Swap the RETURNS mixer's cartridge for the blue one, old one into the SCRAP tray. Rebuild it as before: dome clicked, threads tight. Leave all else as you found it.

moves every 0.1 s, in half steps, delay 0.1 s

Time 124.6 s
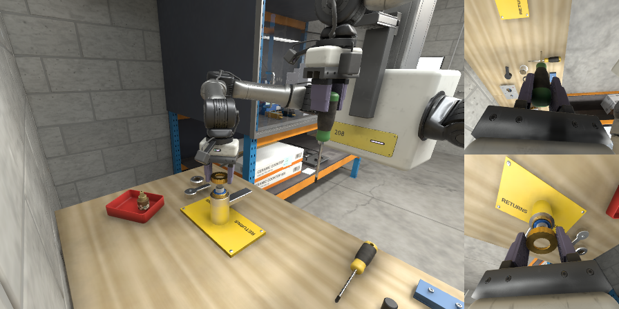C521 R493572384500600500401500516049e489515465 L549519362502600499590499544028e615460317

R500508500
R500520500
R500532500
R500534500
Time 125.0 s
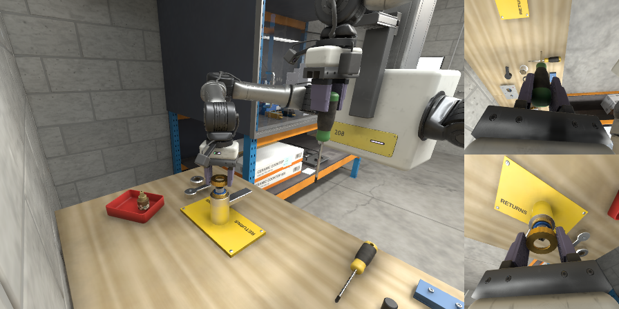C521 R493576384500600500401500516049e489517464 L549519362502600499590499544028e615460317

R500528500
R500524500
R498522500500506500500
R498514500500538500500
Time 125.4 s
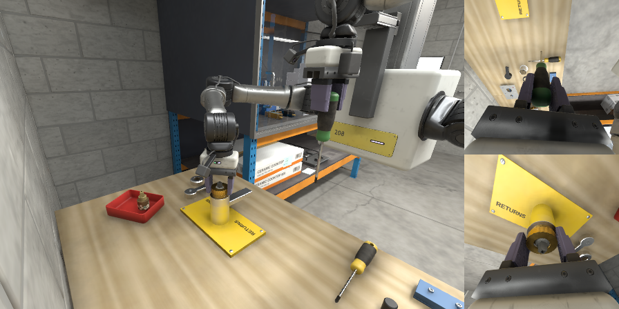C521 R493581384500600500401500517049e488520464 L549519362502600499590499544028e615460317

R498504500500574500500
R498502500500600500500
R498502500500612500500e500496500
R498502500500618500500
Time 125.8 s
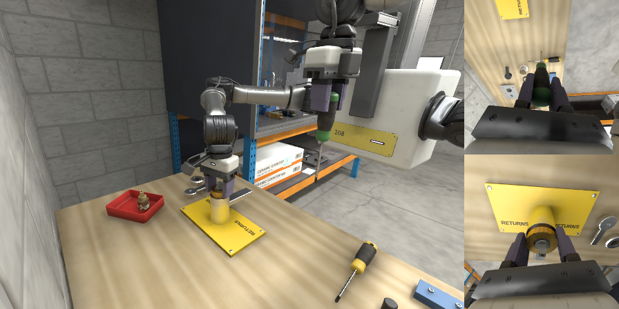C521 R493582384500600500431500573049e488520464 L549519362502600499590499544028e614460316

R498502502500618502500
R498502502500616502500e502490500
R500502502500616500500
R500502502500618500500
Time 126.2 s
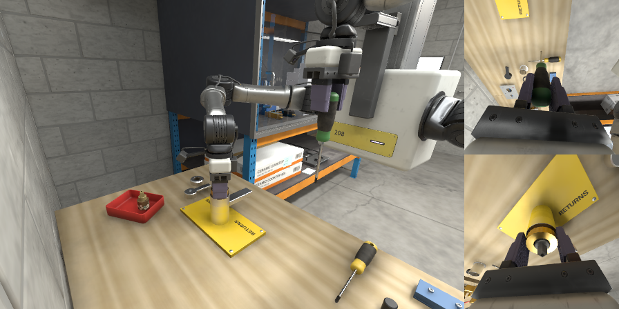C521 R492582384500600500509500600049e489518464 L549519362502600499590499544028e615461317

R500502502500616500500
R500502502500616500500
R500502502500616500500e500492498
R500502502500618500500
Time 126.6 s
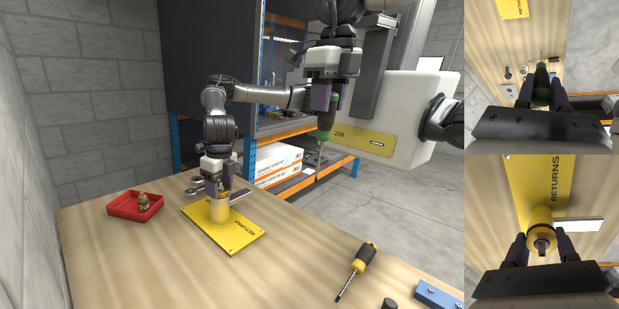C521 R493582385500600500580500560049e489517464 L549519362502600499590499544028e615461317

R500502500500618500500
R500502500500616500500
R500502500500616500500e502490496
R500502500500616500500
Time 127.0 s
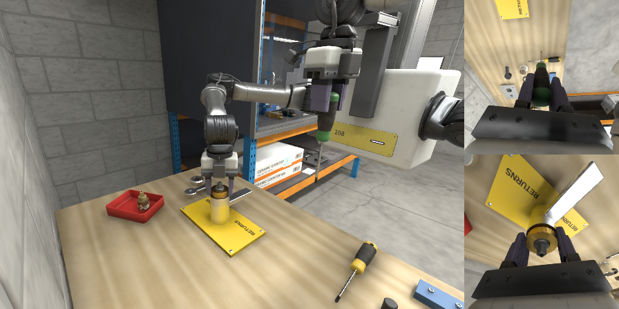C521 R493582385500600500598500480049e489516464 L549519362502600499590499544028e615461317

R500502500500616500500
R500502500500618500500 L500498500
R500502500500616500500
R500502500500616500500e500492494
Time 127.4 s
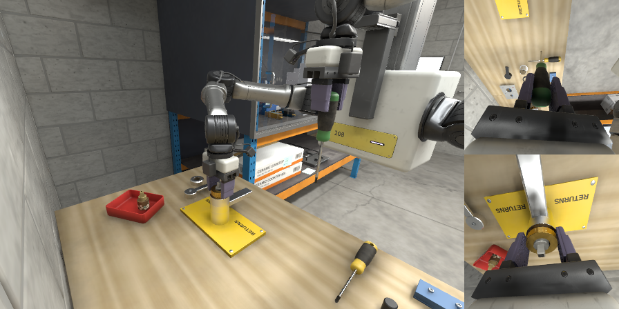C521 R493582384500600500551500414049e489515463 L549519362502600499590499544028e615461317

R500502500500616500500
R500502500500616500500
R500502500500616500500e502490494
R500502500500616500500
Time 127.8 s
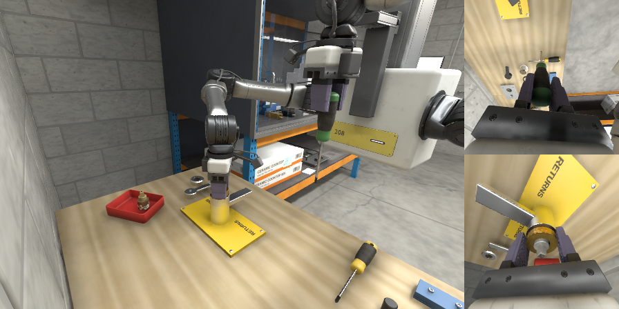C521 R493582384500600500470500405049e489513463 L549519362502600499590499544028e614460316

R500502500500616500500
R500502500500608500500
R500502500500594500500e502490494
R500502500500558500500
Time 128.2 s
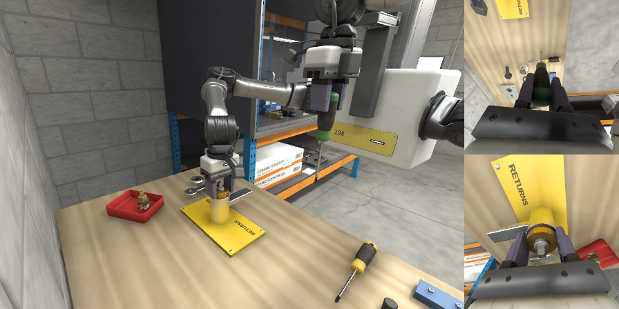C521 R493582384500600500412500453049e490511462 L549519362502600499590499544028e614460316

R500502500500522500500
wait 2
R500504500500500500510
R500504500500500500509
hold
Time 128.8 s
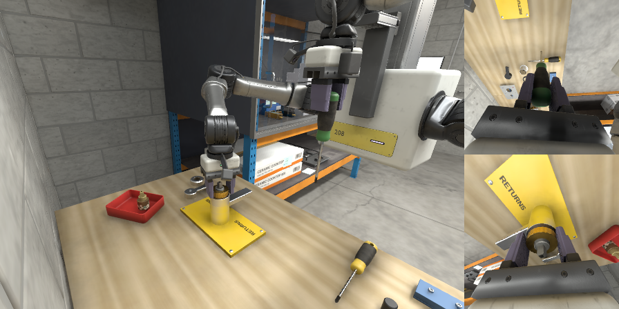C521 R493582384500600500407500462049e490510461 L549519362502600499590499544028e615460317

hold
hold
R500498500
R500498502500478500500
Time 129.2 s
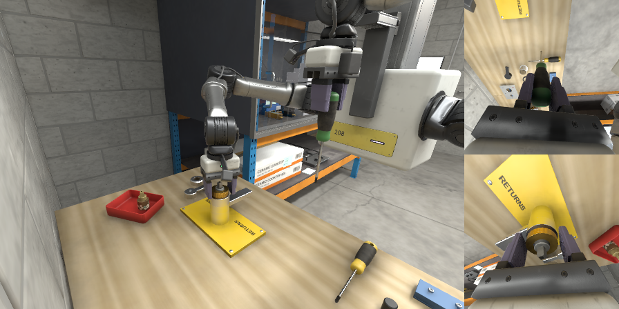C521 R493582384500600500408500462058e490511461 L549519362502600499590499544028e615460316

R498498502500440500500
R498500502500408500500
R500500502500392500500
R500500502500384500500e498508504
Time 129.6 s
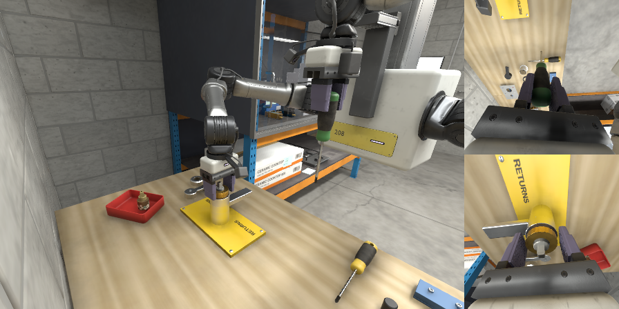C521 R493582384500600500443500418058e489513462 L549519362502600499590499544028e615460316

R500500500500382500500
R500500500500382500500
R500500500500382500500
R500500500500380500500e500504500
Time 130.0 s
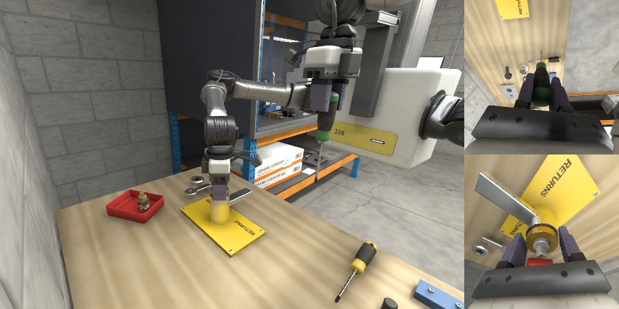C521 R493582384500600500525500403058e489515463 L549519362502600499590499544028e614460316

R500500500500380500500
R500500500500380500500
R500500500500382500500
R500500500500382500500
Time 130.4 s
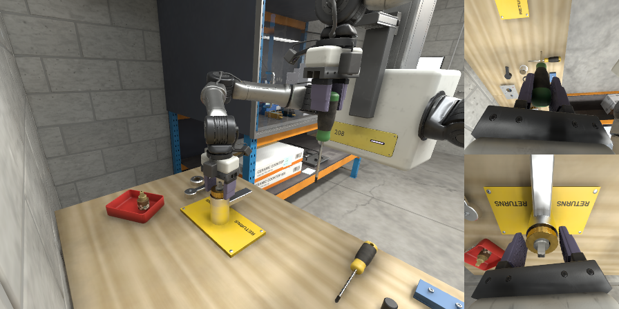C521 R493582384500600500590500456058e489516463 L549519362502600499590499544028e615460316

R500500500500382500500e500502500
R500500500500382500500
R500498500500382500500
R500500500500382500500
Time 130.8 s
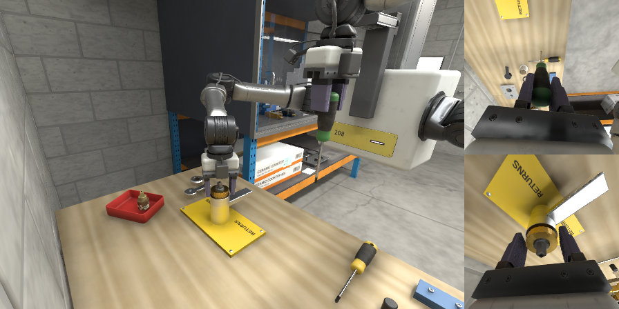C521 R493582384500600500592500538058e489517464 L549519362502600499590499544028e615460317

R500500500500380500500
R500500500500380500500e500500500
R500500500500380500500
R498500500500386500500
